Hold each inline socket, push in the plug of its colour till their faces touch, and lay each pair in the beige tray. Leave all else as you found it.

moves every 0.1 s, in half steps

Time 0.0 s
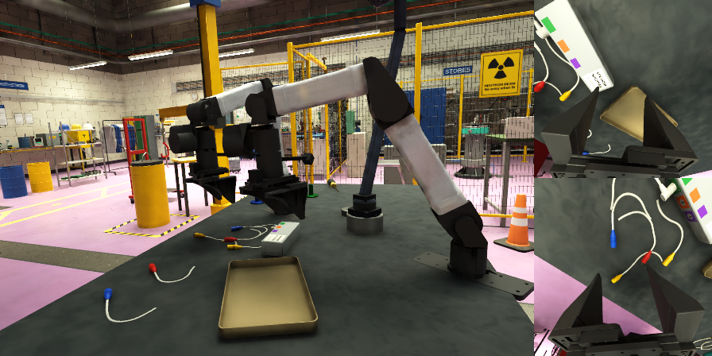C509 R468551474502600501557499418075 L511551432501600501555500417075

R500500500500500500461 L500500500500500500460
R488502498501486504500 L498500499500500500460
R472506496503462510500 L496500501501502503460
R460516500506434513500 L485494505507510509479
R453528506510408512500 L471486509517518519500
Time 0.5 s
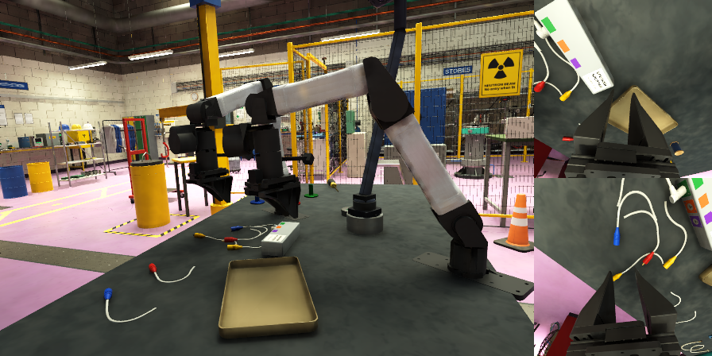C509 R467552474500600502568502427036 L511551432500600501554501416029

R449532507515392512500 L458478515525528530500
R443530505517382513500 L446470519530534541500
R442530502519382511500 L443460517530538545500
R443530498522384510500 L440454519529538549500
R445532493522388510500 L441454521526540550500
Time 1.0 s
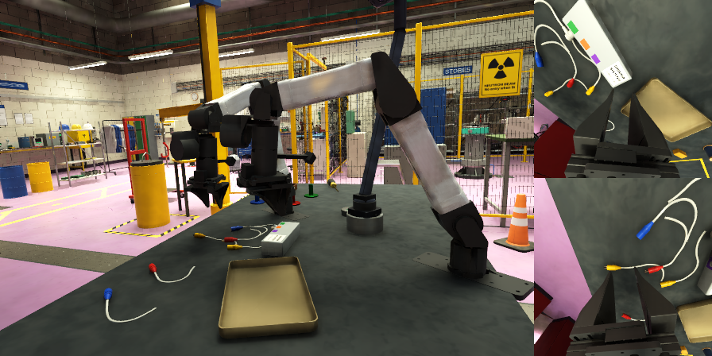C509 R459556474490599506597511480036 L503548434483597516537521410029

R450532490523392508500 L445456522523538549500
R454532487525394507500 L447458523521538548500
R455532484525394507500 L445458522521538548500
R456532482527394508500 L444456524518538549500
R456532480530396507500 L444454524516536550500
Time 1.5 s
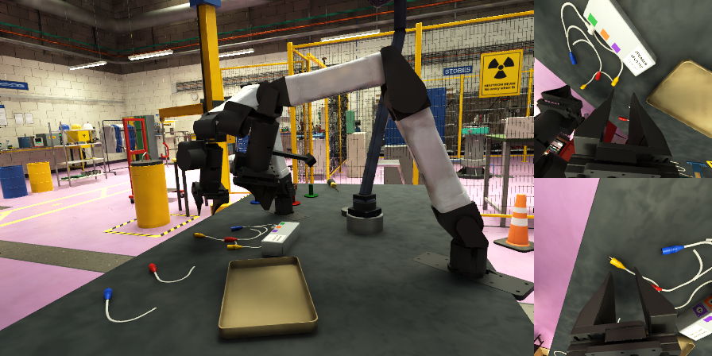C509 R452560472482598510592514537036 L495543438465589530512536407029

R457532478531396507500 L451456525514534550500
R456532473532396505500 L460460522513530545500
R461536477533402503500 L472466518510526538500
R470538483532410501500 L483472511507520528500
R480538491530426500500 L491476507505514521500
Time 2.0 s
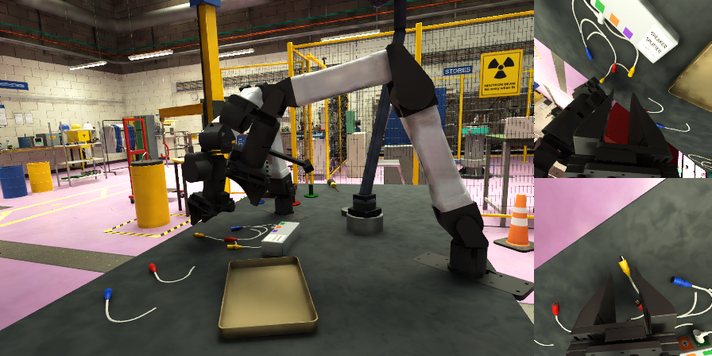C509 R447565469474596513560506580036 L489540441455580540492540409029

R490536498524444498500
R496530501520462499500
hold
hold
hold
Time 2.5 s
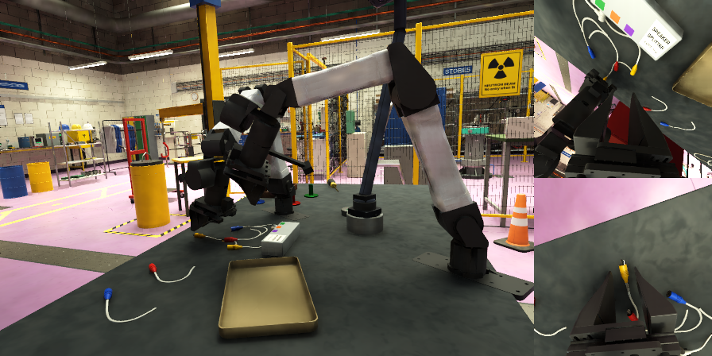C509 R446568470472595516545499589036 L489540441453578541489541409029

R501512498
R508526496502498505500
R513540494501500509500
R516550497501502509500
R513548500502504507500
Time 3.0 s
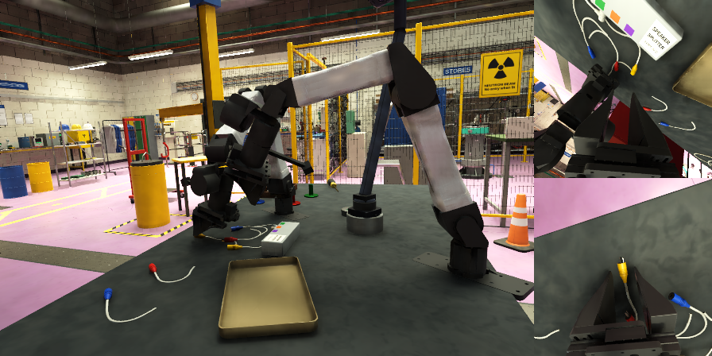C509 R448572469470594516544499590036 L489540441453578541488541409029

R502534501502504505500
hold
R496512499
hold
R497512501501502504464
hold
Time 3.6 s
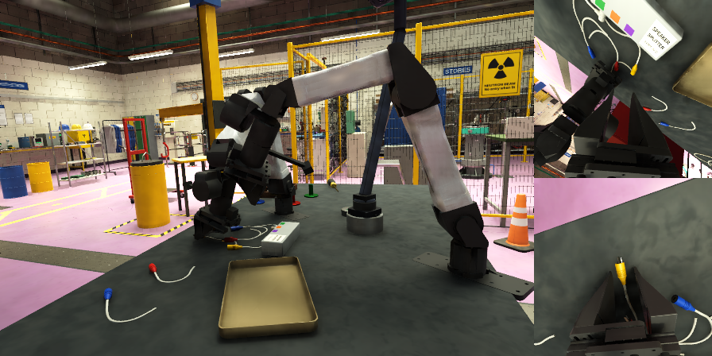C509 R448574469469594516545500589034 L489540441453578541488541409029

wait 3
R502512505
hold
hold
R504470506499508497500 L500488500502502505500
R509430505491520497500 L500490500
R513404500477544494500 L500492500501502503500
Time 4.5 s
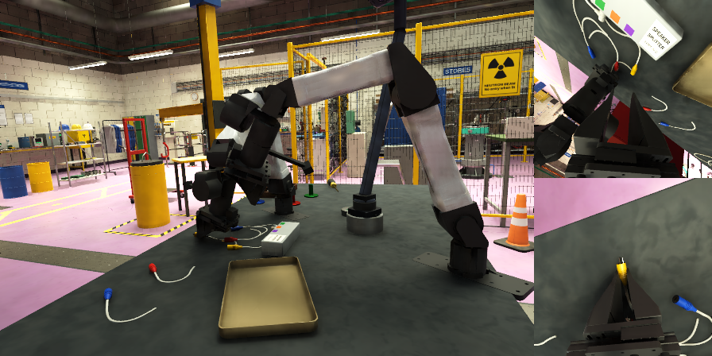C509 R448574470469594517546499589013 L489540441453578541488541409029

R516392487462568494500 L500494500
R523414483457590491500 L500494500501500503500
R535454492462604482500
R541478494467608475500 L498494499
R542486490468606471500
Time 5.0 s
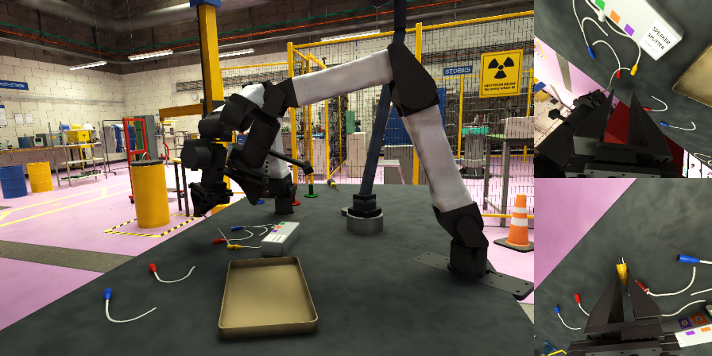C509 R449558465476597504578516560013 L489540441453578541488541409029

R537484481470604472500
R530476475467602473500 L497494501
R528468470467602475500 L493492502501500504500
R527468467467600473500 L483492505502502507500
R526468465470600472500 L464500504504502512500
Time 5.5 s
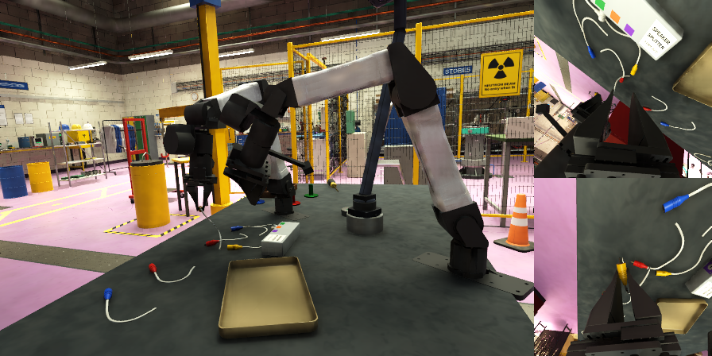C509 R452552460488599493599512506013 L489540441453578541488541409029

R524466462471600468500 L442514507505502515500
R521466459472600466500 L426536509
R520464458471598464500 L419560511
R518462457472598460500 L422576516501498504500
R518462457473598458500 L430578523499496502500
